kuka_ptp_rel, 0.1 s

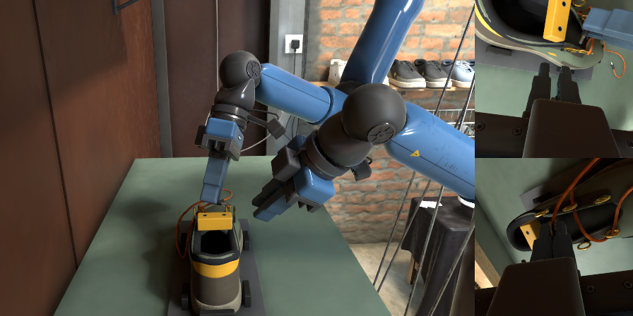R joints -27 24 89 15 -85 50, 581 101 150, 29 43 -86, -27 -82 -50, 6. L joints 8 -3 121 30 -89 3, 502 164 154, 50 -43 -75, -7 -88 47, 13. Torso joints 704. Base. Camera 622 698 431, -13 -93 -34, -99 14 0

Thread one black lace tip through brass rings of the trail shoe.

R: PTP_REL {A1 -0.04, A2 0.04, A3 -0.08, A4 -0.03, A5 0.02, A6 0.02}
R: GRIP(0.1)
L: PTP_REL {A1 0.07, A2 0.02, A3 -0.05, A4 0.05, A5 -0.01, A6 -0.05}
